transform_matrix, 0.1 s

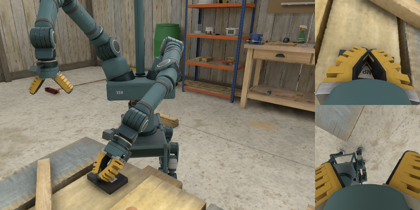R 545 -342 923, 0 0 -100, 0 -100 0, 87. L 810 -145 745, 54 -54 -64, -71 -71 0, 0. Camera 1398 -36 1185, -93 9 -35, 10 100 0
right matrix: 1.000 0.000 0.001 0.545 0.000 -1.000 0.001 -0.342 0.001 -0.001 -1.000 0.923; gripper: 0.087
left matrix: 0.453 -0.706 0.545 0.810 -0.451 -0.709 -0.542 -0.145 0.769 0.000 -0.640 0.745; gripper: 0.000

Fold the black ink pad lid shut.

right matrix: 1.000 0.000 0.000 0.545 0.000 -1.000 0.000 -0.342 0.000 0.000 -1.000 0.924
left matrix: 0.453 -0.706 0.544 0.795 -0.452 -0.708 -0.543 -0.130 0.769 0.000 -0.640 0.757; gripper: 0.040
